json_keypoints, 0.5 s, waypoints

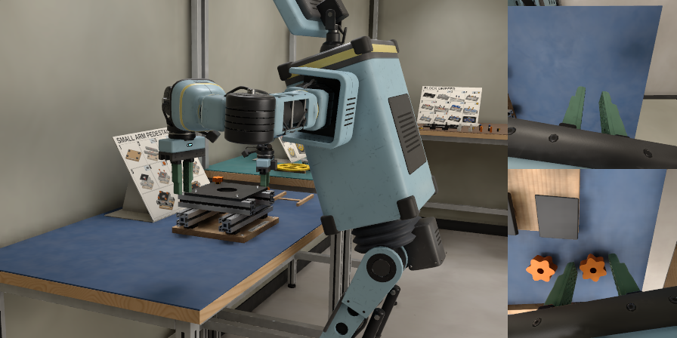R 499 -525 18, 0 0 -100, 20 -98 0, 46. L 302 414 212, 0 0 -100, 23 97 0, 22. Base. Camera -474 1698 525, 41 -89 -17, -91 -42 1
{"right": {"points": [499.5, -524.8, 137.9, 492.6, -492.8, 17.8, 505.9, -557.7, 18.0]}, "left": {"points": [301.9, 414.4, 332.1, 306.5, 434.6, 212.1, 296.8, 394.1, 212.1]}, "base": [0.0, 0.0, 0.000]}

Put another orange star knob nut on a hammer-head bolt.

{"right": {"points": [499.5, -524.7, 137.7, 497.4, -515.4, 17.7, 501.4, -535.0, 17.8]}, "left": {"points": [301.9, 414.4, 331.9, 306.5, 434.6, 211.9, 296.8, 394.1, 211.9]}}
